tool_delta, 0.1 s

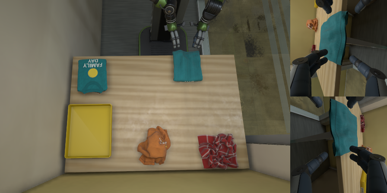R 205 1066 579, 25 50 -83, 1 -86 -52, 55, tips 0 -36 145, 12 35 147, -12 35 146. L 333 1064 580, -28 50 -82, -1 85 52, 55, tips 0 36 145, 12 -35 147, -12 -35 147. Base. Camera 1093, 1 97 22, 100 -1 0

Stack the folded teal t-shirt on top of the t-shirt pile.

R501478512494501498501t500499500i500500500m500500500 L498520512507500502501t500500500i500499500m500499500 B500500500
